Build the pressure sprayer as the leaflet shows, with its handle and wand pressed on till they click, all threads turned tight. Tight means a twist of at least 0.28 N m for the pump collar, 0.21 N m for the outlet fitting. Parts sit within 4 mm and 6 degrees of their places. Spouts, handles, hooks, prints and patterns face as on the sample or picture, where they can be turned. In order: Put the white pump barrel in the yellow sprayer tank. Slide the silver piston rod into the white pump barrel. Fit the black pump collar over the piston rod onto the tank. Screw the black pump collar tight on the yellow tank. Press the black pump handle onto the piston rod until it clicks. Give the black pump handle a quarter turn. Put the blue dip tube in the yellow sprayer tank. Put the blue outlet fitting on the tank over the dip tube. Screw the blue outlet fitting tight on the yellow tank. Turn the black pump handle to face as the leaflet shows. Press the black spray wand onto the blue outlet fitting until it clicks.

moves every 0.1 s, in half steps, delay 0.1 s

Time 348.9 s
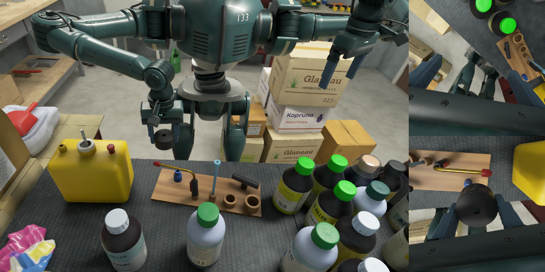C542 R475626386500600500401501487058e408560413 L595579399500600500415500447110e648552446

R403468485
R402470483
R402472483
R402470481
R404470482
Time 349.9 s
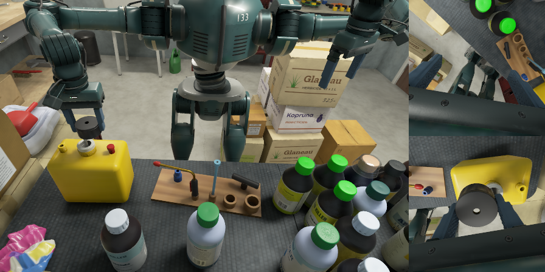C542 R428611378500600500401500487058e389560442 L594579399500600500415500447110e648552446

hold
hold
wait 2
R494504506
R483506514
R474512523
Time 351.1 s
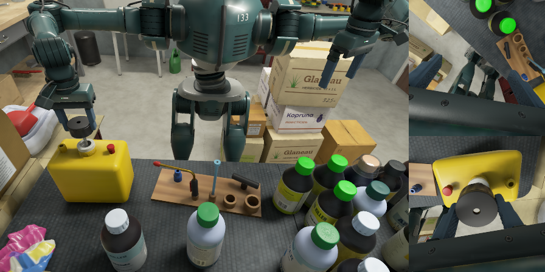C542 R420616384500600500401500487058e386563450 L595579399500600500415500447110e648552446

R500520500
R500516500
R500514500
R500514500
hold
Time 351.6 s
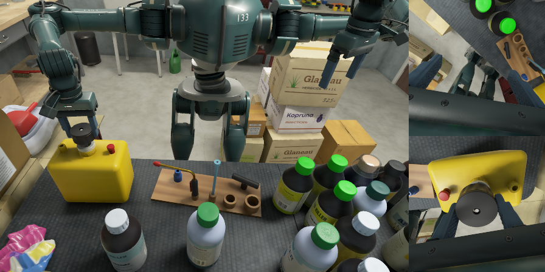C542 R420622384500600500401500487058e386564450 L595579399500600500415500447110e648552446

hold
hold
R500512500
R498526501
R496536501
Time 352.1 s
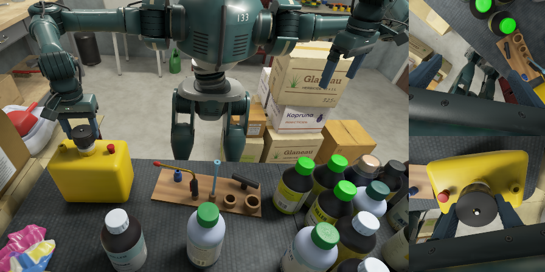C542 R420624384500600500401500487058e386565450 L595579399500600500415500447110e648552446

R496538501
R498534501
R498542501
hold
R496542501502500493500
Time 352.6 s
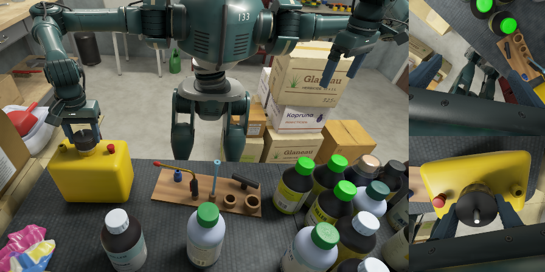C542 R420627384497600499401497488058e386565449 L595579400499600499415499447110e648552446

hold
hold
R496530501
R496520501
R496508501
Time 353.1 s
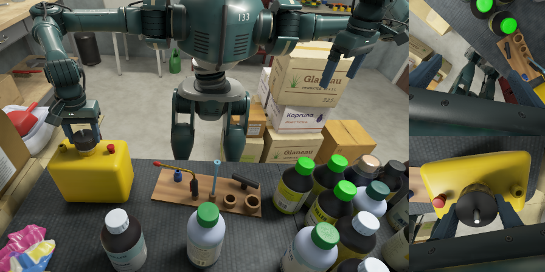C542 R420627383498600499401498488058e386566450 L595579400499600499415499447110e648552446

R496498501
R494496500
hold
R500502500
R500508500
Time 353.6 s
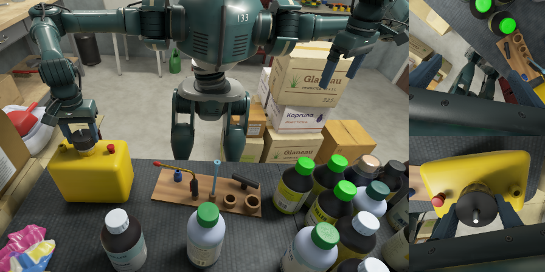C542 R419627383500600500401500488058e386566451 L595578399500600500415500447110e648552445

R500512500
R500510500
R500510500
R500512500
R500512500
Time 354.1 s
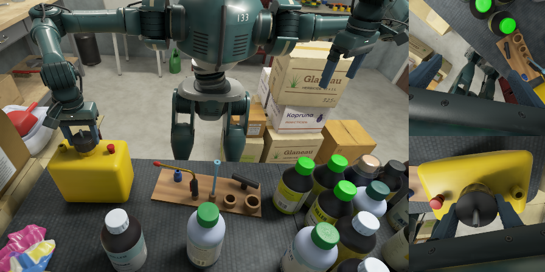C542 R419629384500600500401500488058e386566450 L595578399500600500415500447110e648552445

R500510500
R501510502
R503510501
hold
R500504500
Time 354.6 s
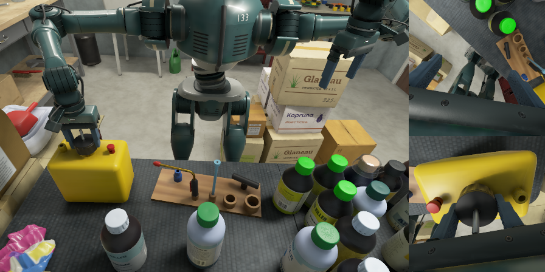C542 R419632384500600500401500488058e386566450 L595578399500600500415500447110e648552445

hold
hold
R500504500501546502500e502496499
R500506500501590502500
R500506500501608502500
R500506500501608502500
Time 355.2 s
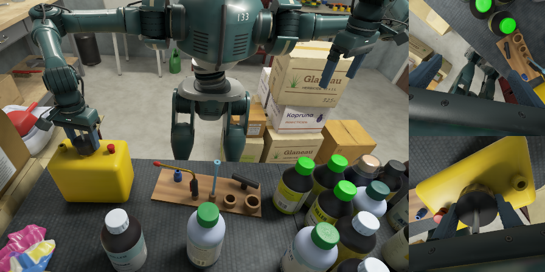C542 R419632384500600499405500530058e386566450 L595579399500600500415500447110e648552446

R498506501503608501500
R498506501503610501500e501496497
R498506501503610501500
R499506503503608501500
R497506503503610501500
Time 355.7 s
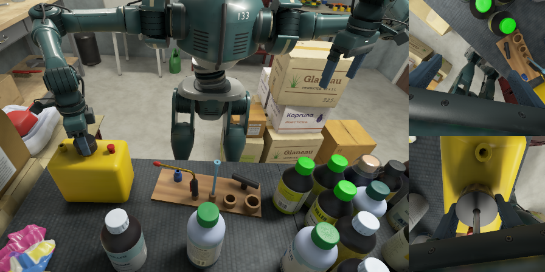C542 R419632383500600499475501597058e386566450 L595579399500600499415499447110e648551446

R497506503503610501500
R497506503503608501500
R497506503502608499500
R499506503502608499500e499494498 Le498500501
R499506504502610499500
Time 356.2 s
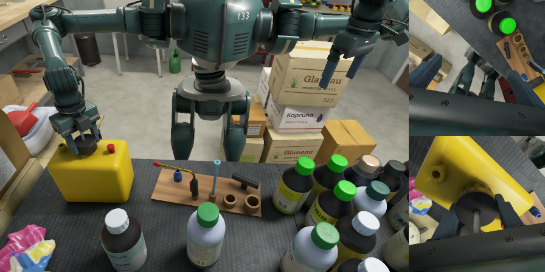C542 R419632383500600499569501572058e386567450 L595579399500600500415500447110e648552446

R499506504502608499500
R499506504502608499500
R499506504502610499500
R501506504502610499500
R501506504502608499500
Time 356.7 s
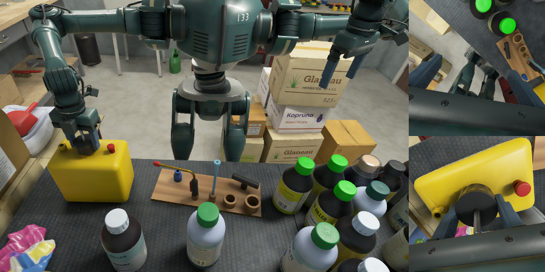C542 R419633383500600499598500479058e386566450 L595579399500600500415500447110e648552446

R501506504502606499500
R501506504502608499500e500498500
R503506501502608499500 Le499504496
R503506501500608500500e501498497
R503506501500608500500
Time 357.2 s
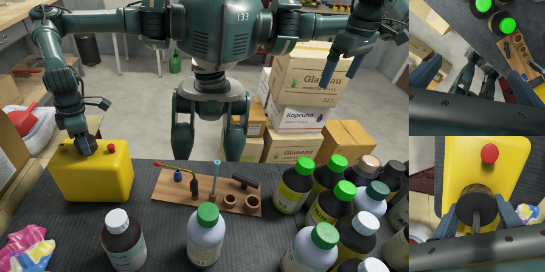C542 R419633383500600500535500406058e386566450 L595579399500600500415500447110e648552446

R503508501500608500500
R502508499500610500500
R502508499500608500500
R502508499500602500500
R500506500500564500500
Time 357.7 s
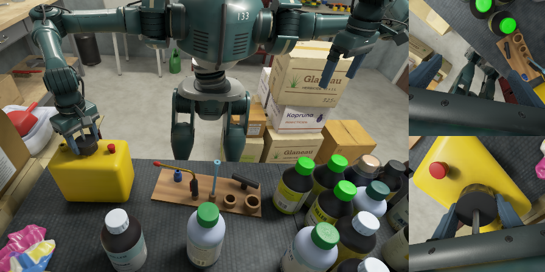C542 R419633384500600500439500421058e386567450 L595579399500600500415500447110e648552446

hold
hold
hold
R500500500
hold
hold
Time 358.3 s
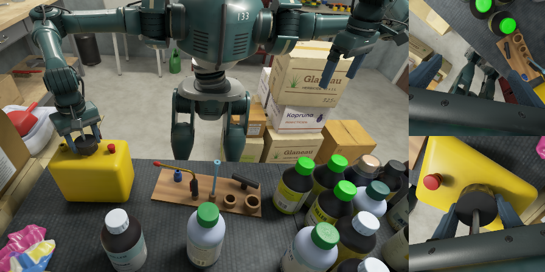C542 R419633384500600500426500433058e386567451 L595579399500600500415500447110e648552446

hold
R500500500500500500511
hold
hold
hold
R499502498500484500500
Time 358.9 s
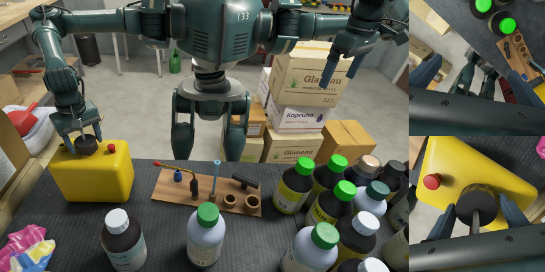C542 R419633384500600500426500433069e386567451 L595579399500600500415500447110e648552446

R501504497500440500500
R501504497500404500500
R500502500500392500500
R500500500500390500500
R500500500500388500500
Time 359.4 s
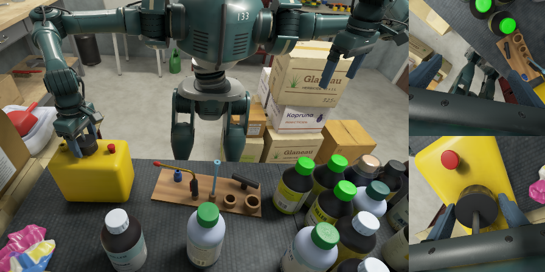C542 R419633383500600500487500401069e386567450 L595579399500600500415500447110e648552446

R500500500500390500500
R500500500500390500500
R500500500499388498500e499494498
R501500502501390497500
R500498500500390500500
